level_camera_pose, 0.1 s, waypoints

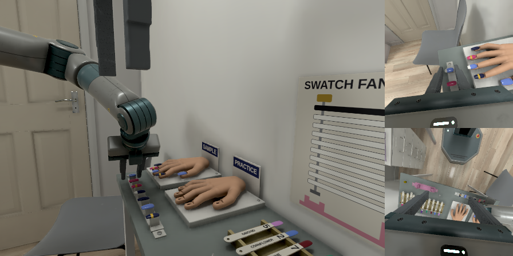R -95 -34 303, 0 100 0, -55 0 84, 128. L -189 254 657, -25 76 60, 93 2 37, 36. Camera 288, 0 17 99, 100 0 0
R476491326500600500445500584128 L453563414475576560593502537036

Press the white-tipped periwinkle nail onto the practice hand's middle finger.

R476492326500600500445500584128 L453560414475576560593502537036
